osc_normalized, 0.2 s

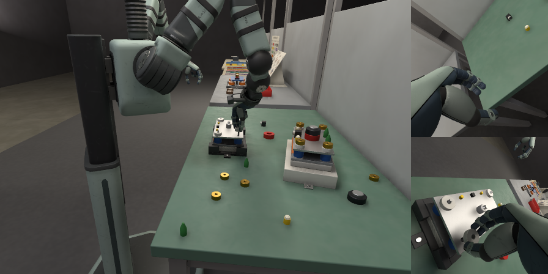R 348 -165 950, 0 0 -100, 12 99 0, 20, tips 12 22 104, 20 55 105, 5 55 105, -8 37 46. L 374 389 1016, 0 -1 -100, -94 34 -1, 37, tips 12 -15 105, 20 -64 105, 5 -64 105, -8 -34 55. Base. Camera -75 -910 1248, 35 86 -37, 93 -37 1

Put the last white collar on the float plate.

[-0.001, 0.002, -0.037, 0.000, 0.000, 0.000, 0.88, 0.000, 0.000, 0.000, 0.000, 0.000, 0.000, 0.000, 0.000, 0.000, 0.000, 0.000, 0.000, 0.000, 0.000, 0.000, 0.000, 0.000, 0.000, 0.08, 0.000, 0.000, 0.000, 0.000, 0.000, 0.000, 0.000, 0.000, 0.000, 0.000, 0.000, 0.000, 0.000, 0.000, 0.000]
